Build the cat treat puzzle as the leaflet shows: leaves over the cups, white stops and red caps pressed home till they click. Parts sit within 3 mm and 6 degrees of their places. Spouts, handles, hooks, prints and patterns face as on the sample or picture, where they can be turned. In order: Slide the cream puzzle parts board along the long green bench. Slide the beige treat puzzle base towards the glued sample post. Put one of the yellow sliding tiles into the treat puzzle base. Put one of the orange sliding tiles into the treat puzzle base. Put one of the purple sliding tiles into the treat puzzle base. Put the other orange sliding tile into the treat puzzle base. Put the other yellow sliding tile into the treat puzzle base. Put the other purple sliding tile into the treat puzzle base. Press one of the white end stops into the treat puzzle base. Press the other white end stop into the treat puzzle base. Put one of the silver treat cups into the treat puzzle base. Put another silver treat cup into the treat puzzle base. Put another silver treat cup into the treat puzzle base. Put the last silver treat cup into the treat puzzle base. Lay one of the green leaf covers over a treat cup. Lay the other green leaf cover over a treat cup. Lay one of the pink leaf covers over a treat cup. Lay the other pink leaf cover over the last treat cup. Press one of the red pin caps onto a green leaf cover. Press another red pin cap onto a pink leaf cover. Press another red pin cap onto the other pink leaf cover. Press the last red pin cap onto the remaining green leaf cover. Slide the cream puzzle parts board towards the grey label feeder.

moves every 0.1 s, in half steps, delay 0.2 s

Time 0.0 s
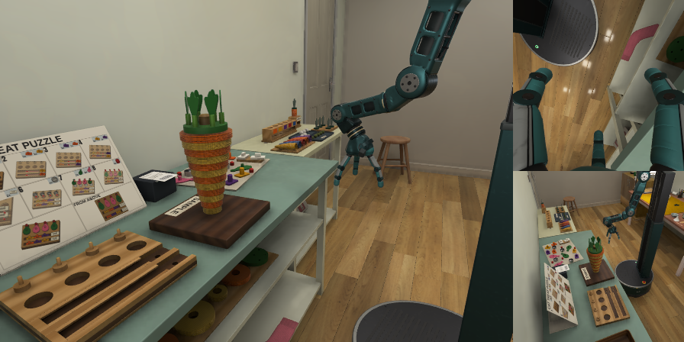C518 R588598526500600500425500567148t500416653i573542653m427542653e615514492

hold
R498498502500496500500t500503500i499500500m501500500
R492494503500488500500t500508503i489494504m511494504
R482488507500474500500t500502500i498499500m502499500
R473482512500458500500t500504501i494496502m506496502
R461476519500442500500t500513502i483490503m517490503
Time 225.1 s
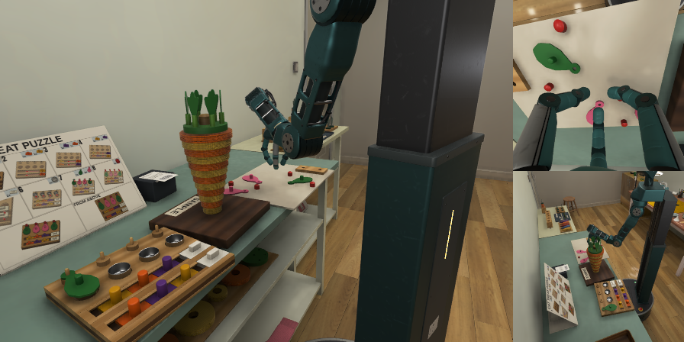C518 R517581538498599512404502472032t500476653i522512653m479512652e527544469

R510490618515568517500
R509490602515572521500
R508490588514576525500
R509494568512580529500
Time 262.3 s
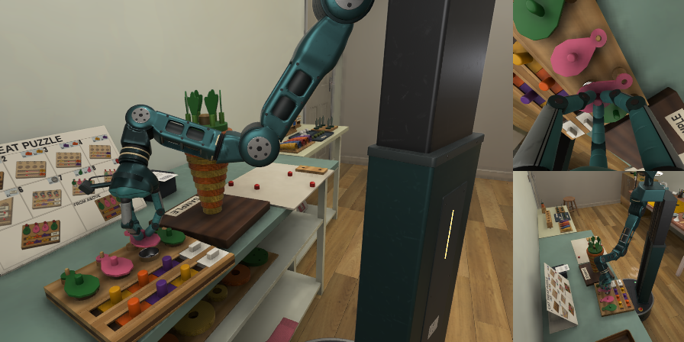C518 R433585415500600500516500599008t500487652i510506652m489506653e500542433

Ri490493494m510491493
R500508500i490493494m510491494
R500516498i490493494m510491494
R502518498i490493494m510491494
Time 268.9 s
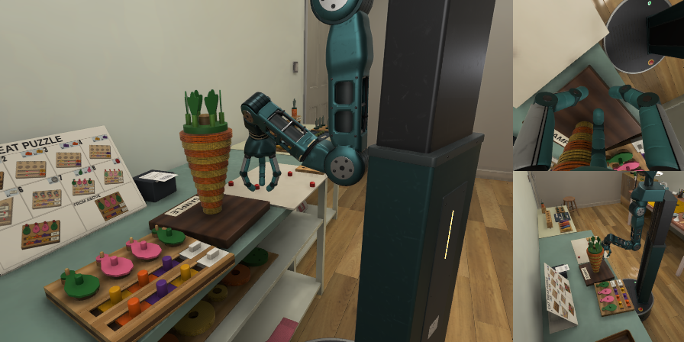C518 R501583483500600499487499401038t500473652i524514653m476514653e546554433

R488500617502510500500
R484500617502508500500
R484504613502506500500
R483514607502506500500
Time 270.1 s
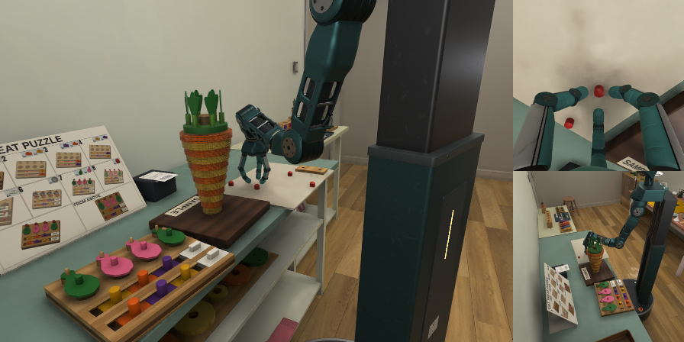C518 R497595528500600499474499403038t500473652i524514653m476514653e528549458

hold
R500510498t500503500i497498500m503498500
R500520496t500505500i495497500m505497500
R500526496
R500524498t500505500i495497500m505497500
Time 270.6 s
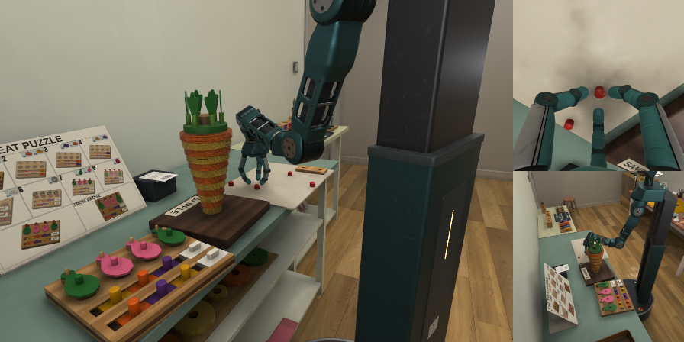C518 R497597528500600500474500403033t500475652i521512653m479512653e529549457

R502516500t500505500i495497500m505497500
R502508500t500505500i495497500m505497500
Rt500505500i495497500m505497500
Rt500505500i495497499m505497499
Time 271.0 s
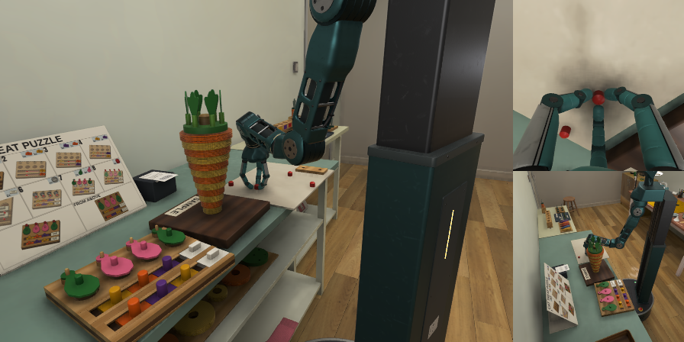C518 R497601528500600500474500403020t500482652i516509653m484509653e529549456

Rt500501500i498499499m502499499
R500498500t500510495i486492492m514492492
R500488500t500519489i476486483m525486483
R500472498t500525485i469482476m531482476
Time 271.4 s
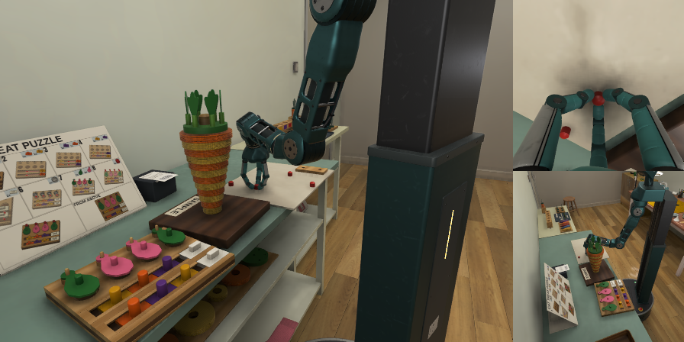C518 R497601528500600500474500403015t500484653i514508653m486508653e529549456

R499444492500498500500i470483477
R501424480500496500500t500523486
R507428449500490500500m529483477
R511450421500486500500
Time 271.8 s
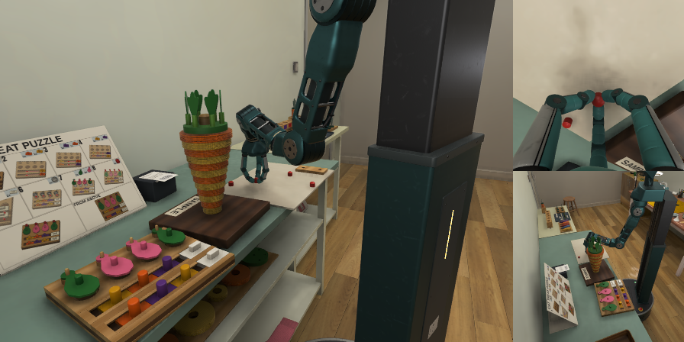C518 R497590526500600500475500403012t500485652i512507652m488507652e529549456

R513474399500484500500
R513490389498484500500
R510500385498486500500
R508502387498488500500
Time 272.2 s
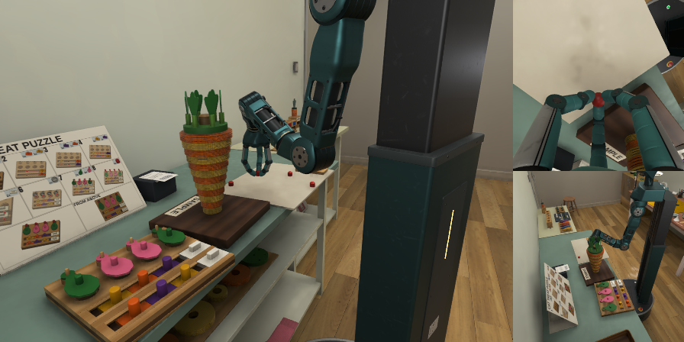C518 R499583507500600501486501401012t500485652i512507652m488507652e536553443

R506502387498490500500
R500502386498488500500
R494502386498486500500
R488500387498482498500
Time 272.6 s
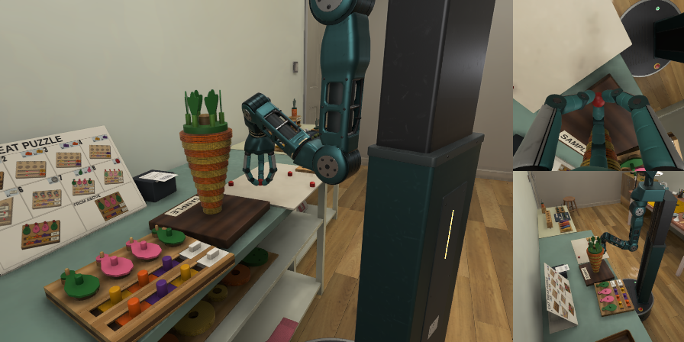C518 R500583483500600501494501400012t500485652i512507652m488507652e548554431

R480500387498478500500
R471502390498474500500
R459502395498468500500
R447502399498464500500
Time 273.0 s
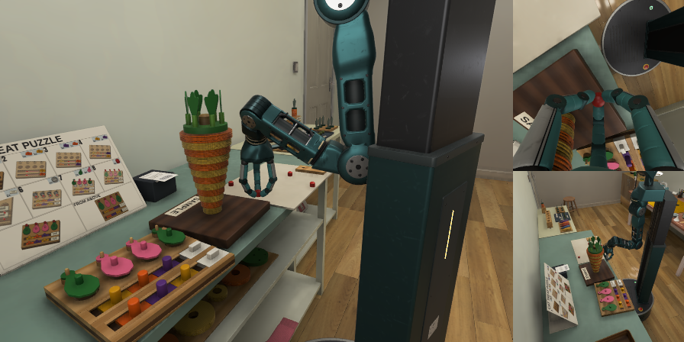C518 R497583460500600501510501400012t500485652i512507652m488507652e558553431

R435502404498460500500
R428502409498460500500
R418500415498460500500
R413500422498460500500
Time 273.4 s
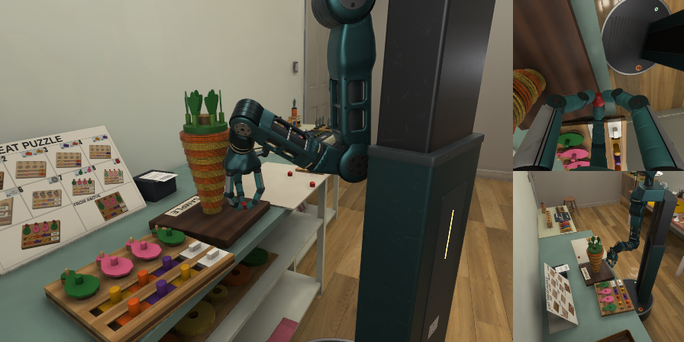C518 R485583440500600501536501407012t500485652i512507652m488507652e550554435

R407500426498460500500
R405500430498460500500
R403500436498460500500
R402500440498460502500
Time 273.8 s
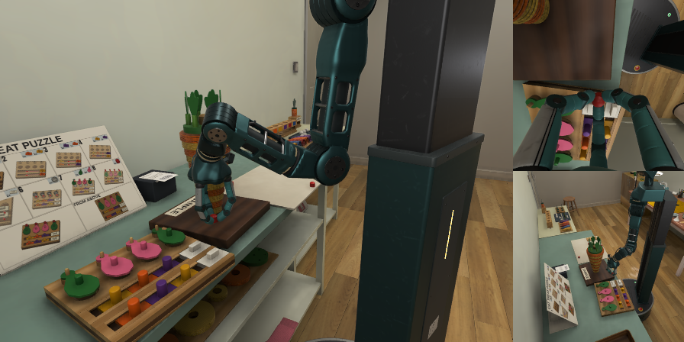C518 R467584425501600501561500421012t500485652i512507652m488507652e534553430

R402500442498460502500
R400500445498458502500
R398500449498458502500
R396500451498456502500
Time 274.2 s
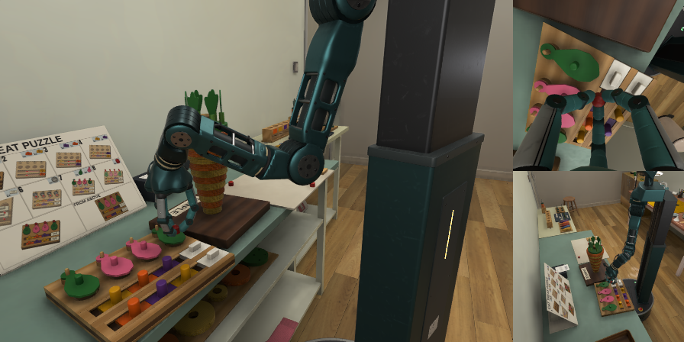C518 R446584413501600500581500442012t500485652i512507652m488507652e518549424

R396498451498456502500
R394498451500454502500
R395500453500454502500
R397500455498456502500
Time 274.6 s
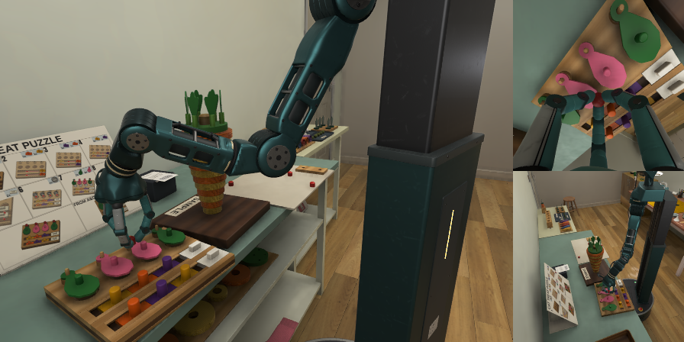C518 R425584402501600500595499470012t500485652i512507652m488507652e502541418

R407502460498460502500
R422506467498466502500
R446512478498476502500
R469516488498486502500
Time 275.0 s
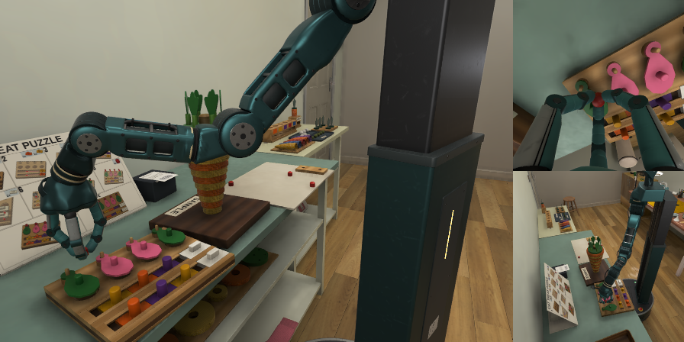C518 R406584393501600500600499499012t500485652i512507652m488507652e486528414

R488512497
hold
hold
hold
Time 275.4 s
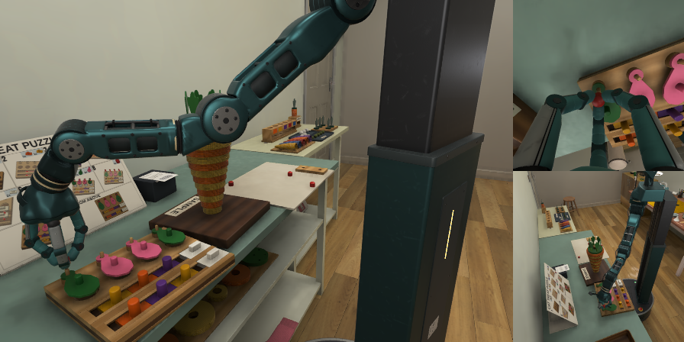C518 R402586391500600500600500505012t500485652i512507652m488507652e482523413

R500508502
R500516502
R502520502
R500518502
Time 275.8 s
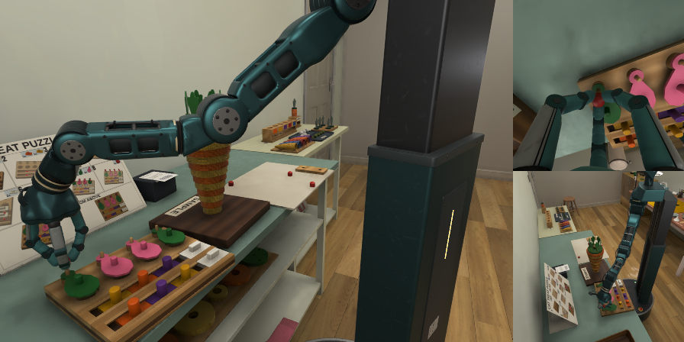C518 R402588392500600500600500505012t500485652i512507652m488507652e482523413

R500520500
R500522500
R500524500
R502528502t500523486i472484479m529483478
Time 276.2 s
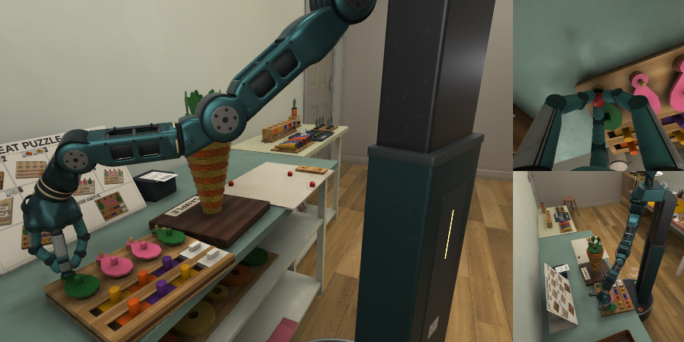C518 R402592392500600500600500505012t500486651i512507651m487507652e481522413

R502534502
R502538500t500521487i471483478m530483478
R502540500
hold
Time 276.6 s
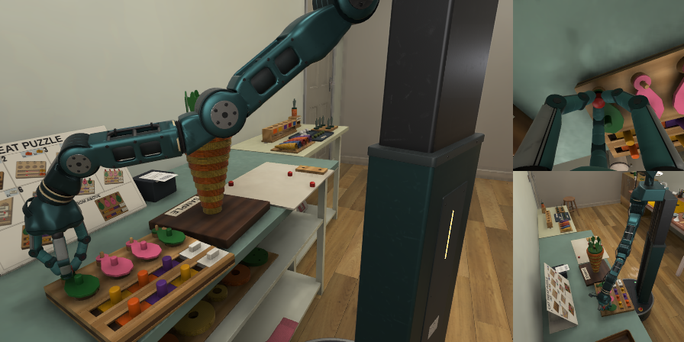C518 R402592392499600499600502505012t500486651i512507651m487507651e480520413

R502530502
R502520502
R502510500
R502500500
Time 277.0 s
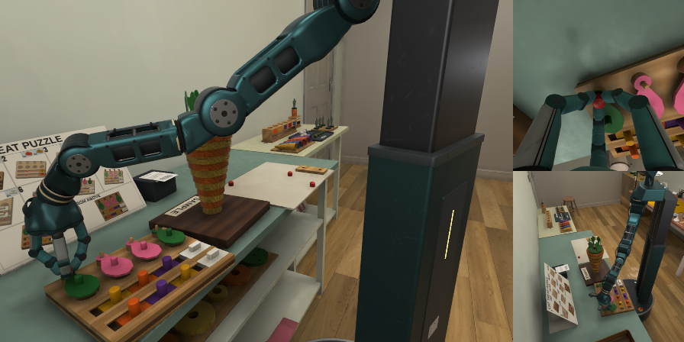C518 R402592392499600499600501505012t500486650i512507651m487507651e480521413

R502500500
R502500500
hold
hold
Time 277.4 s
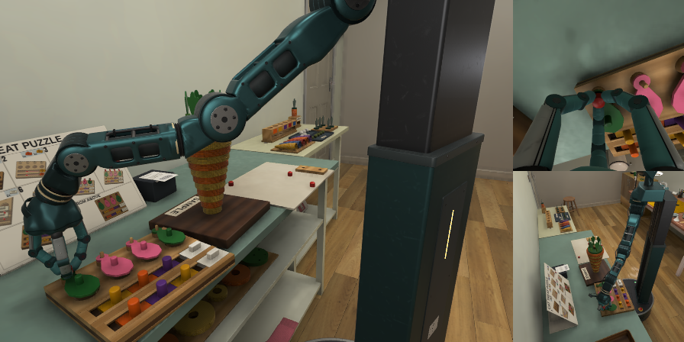C518 R402592392500600500600500505012t500486651i512507651m487507652e481523413

Rt500517491i478487485m523486484
R502502500t500506497i492495496m509495496
R502500500t500499500i501500500m500500501
R502496500t500499500m499501500
R500488500t500499500i501501500
R504474502t500499499i501501499m498501499
R518456507500508500500t500495499i505503499m495503499
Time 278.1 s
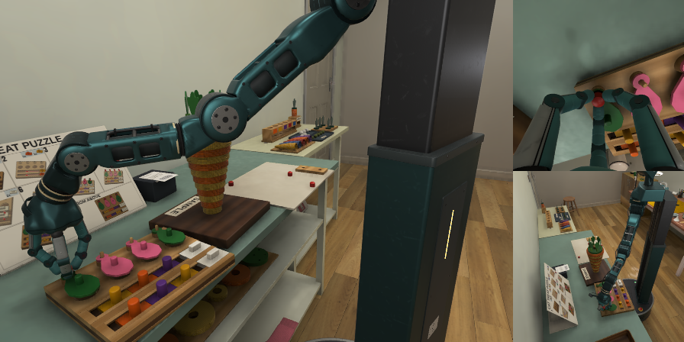C518 R402592392500600500600500505017t500483652i514508652m485509653e482523413

R541450515500518500500t500491500i509505500m492505500
R572466525500530500500t500492501
R592486534500540500500
R603498541502544498500t500498501i502501501
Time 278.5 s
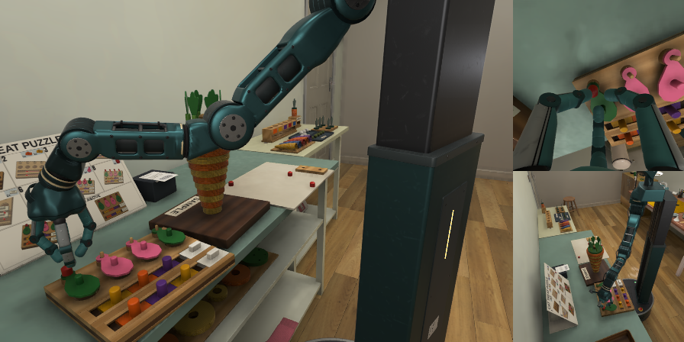C518 R407583394500600499600500497031t500476651i520512651m480512652e490532415

R603500543502546498500
R603502545502544498500
R603502547500544498500
R602500549500542498500
